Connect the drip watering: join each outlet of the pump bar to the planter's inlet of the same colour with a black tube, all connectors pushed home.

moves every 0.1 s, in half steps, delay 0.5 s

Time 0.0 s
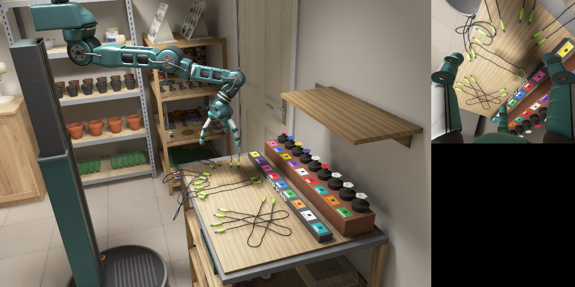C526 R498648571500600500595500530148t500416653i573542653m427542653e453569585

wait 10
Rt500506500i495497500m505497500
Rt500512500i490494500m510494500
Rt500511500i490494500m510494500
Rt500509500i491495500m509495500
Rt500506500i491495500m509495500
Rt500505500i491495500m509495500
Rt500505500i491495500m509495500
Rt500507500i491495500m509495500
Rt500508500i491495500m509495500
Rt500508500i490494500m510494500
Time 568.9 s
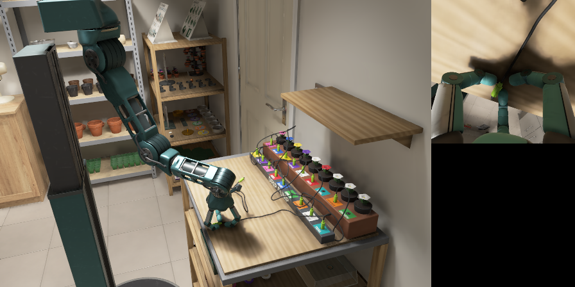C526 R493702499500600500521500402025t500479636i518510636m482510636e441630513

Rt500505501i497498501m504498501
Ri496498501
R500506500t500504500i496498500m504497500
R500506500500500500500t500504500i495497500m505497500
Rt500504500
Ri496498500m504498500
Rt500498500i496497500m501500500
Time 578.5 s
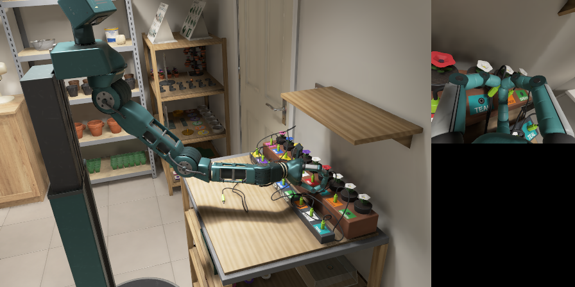C526 R590668516596515476476496403002t500486637i503502637m491505636e466648523

R504520501
R502516500
R500514502498500502500
hold
hold
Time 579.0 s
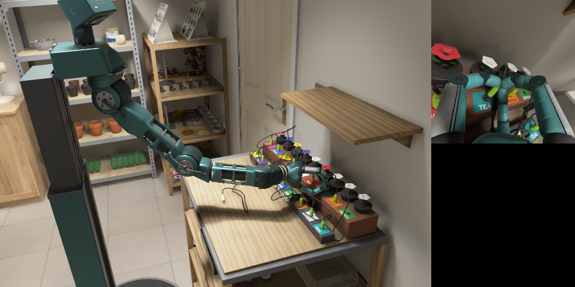C526 R590672517596514476477493403002t500486637i503502637m491505635e467647523

R497510505499498506500
R496510507500498512500
R494510507500498518500
R494508509501498525500
R494508509503498533500
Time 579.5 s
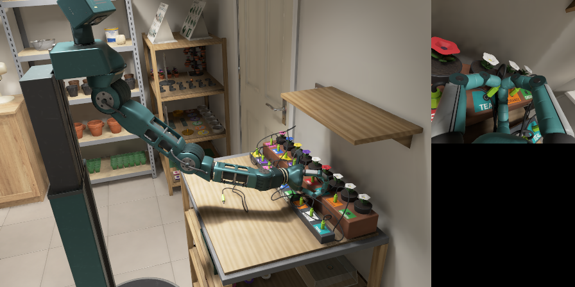C526 R591673517596514476477493403002t500486637i503502637m491505635e469645523

R494508507504498540500
R495508503504498542500
R496510499502498541500
R496512499502500529500
R496516501503500517500
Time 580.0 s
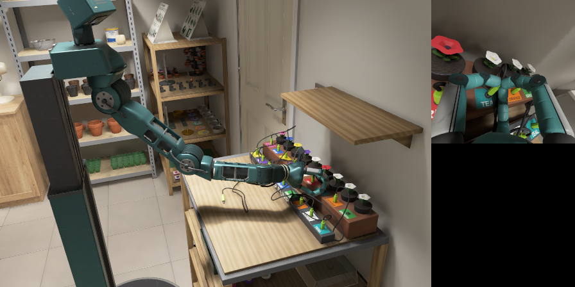C526 R591674518594526477479491403002t500486637i503502637m491505635e469646523

hold
hold
R496516499499500504500
hold
Rt500510494i488493490m510494493
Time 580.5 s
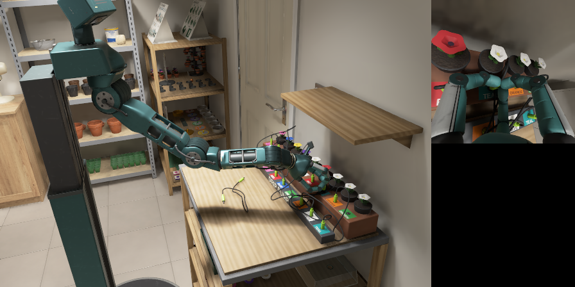C526 R590674518582553480484488402002t500486637i503502637m491505635e475639522

R494522501t500515489i481489481m516491485
R494530499t500519485i477486474m521488479
R492538498i476486473
R492544498t500519485m521488479
R492550500i477487475
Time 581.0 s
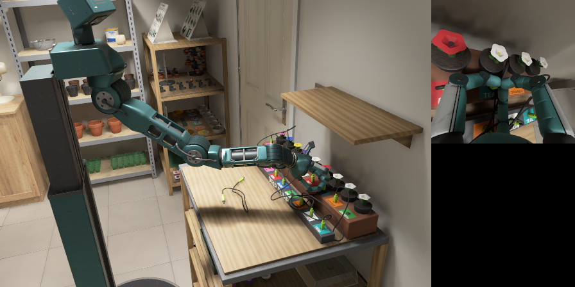C526 R590674518580556480484488402002t500486637i503502637m491505635e476637522

R491554502
R493556503i477487476
hold
hold
R495544503
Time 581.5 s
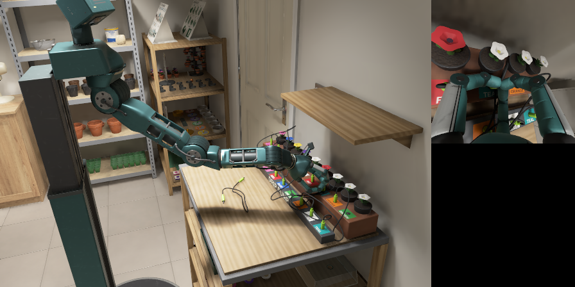C526 R589675518581555480484488402000t500488636i502501635m492504635e476638522

R499534504
R503524505
R505516507
R507516507
R506520509t500518486
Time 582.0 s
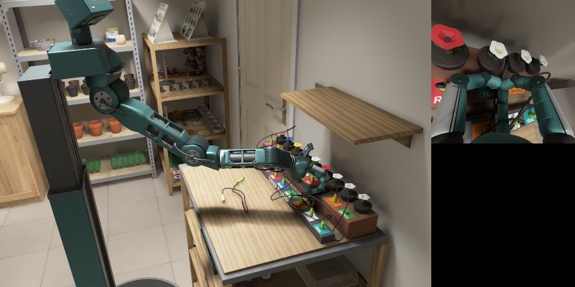C526 R589676517582554480483488402000t500488636i502501635m492504635e476637521

R499530506
R493540503t500517487i478487477m520489481
R491550502t500515489i480489481m517490484
R489556502t500514490i481489482m516491485
R491556504m517490485
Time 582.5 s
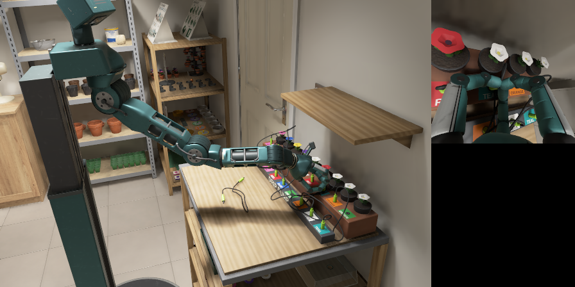C526 R590675518580556480484488402000t500488636i502501635m492504635e477636522

Rt500515489i480488481m517490484
Ri480488480m518490483
Rt500516488i479488479
Rm519489482
R498540502t500516487i478487478m519489481
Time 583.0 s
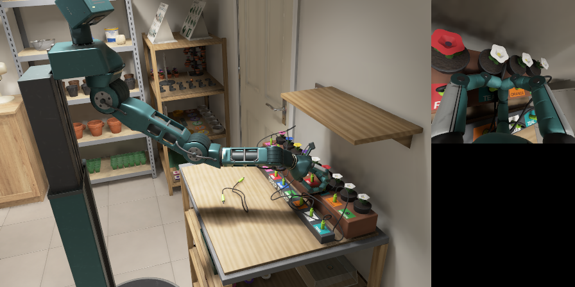C526 R591676518581554480484488402000t500488636i502501635m493504635e477635522

R498530502
R500518502t500517486i477487476m520488479
R502504502t500518486i477487475
R502496500t500516488i479488478m519489481
R500490498t500513490i481489481m517490484
R500490498t500510493i484491485m514492488
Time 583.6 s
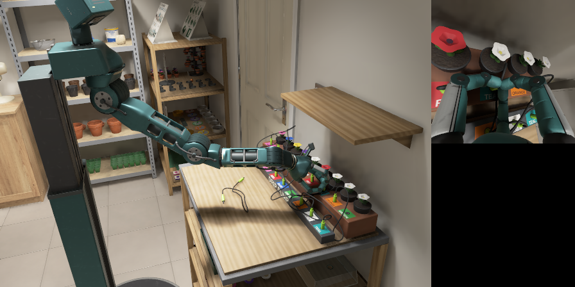C526 R590676519581555480484489402000t500488636i502501635m493504635e477636522

Rt500509494i487492488m512493490
Rt500507496i490494492m508495493
Rt500505498i493496495m505497496
Rt500503498i495497496m504498497
Rt500500499i500500498m500500498
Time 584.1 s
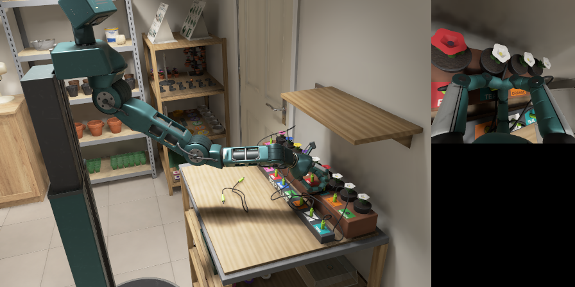C526 R590676519579558480485488402000t500490635i501500636m493504636e476637522

Rt500494499i510506499m494504499
Rt500491501i517510500m490506500
Rt500490501i518511500
Rt500493501i513508501
Rt500497500i505503500
hold
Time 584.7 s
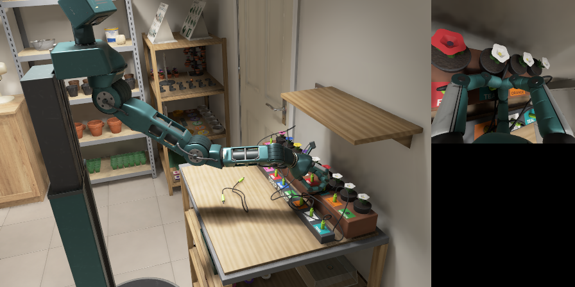C526 R590675519579558480484488402000t500489636i501501637m492505637e476637522

Rt500501500
hold
R496500501
R491500504
R483498505t500500499
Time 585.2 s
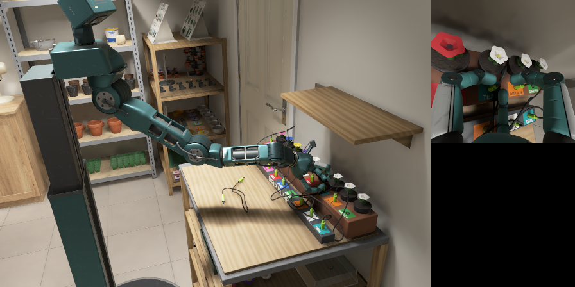C526 R591674519580557480484488402027t500478637i519511636m482510637e477636522

R472492509
R459486512
R451478512
R453472511
R464476509t500500501
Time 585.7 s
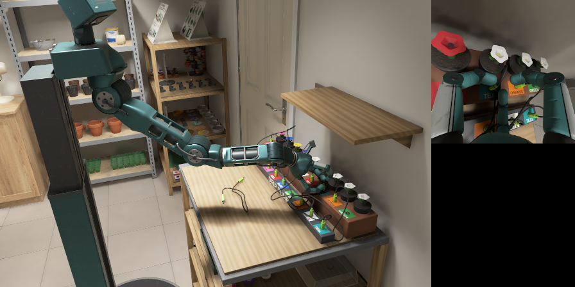C526 R590674519579557480484488402026t500479637i519511636m482510637e476638522

R476484505
R489494502
hold
hold
hold
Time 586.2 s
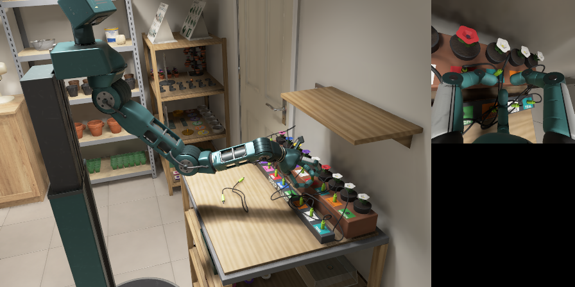C526 R579670522579557480484488402026t500479636i519511636m482510637e466648524

R497498504492494498500
R492496509484488499500
R483494515472478498500
R474490519460468496500
R469490522454464497500
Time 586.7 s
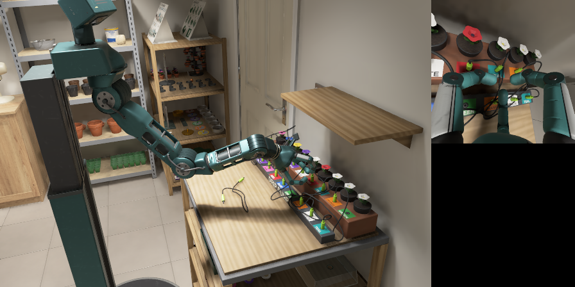C526 R576668522579557480484488402026t500479637i519511636m482510637e464650524

R467490524454462497500
R466490526454460497500
R466492526451458498500
R466494526451458498500
R466496528454458497500
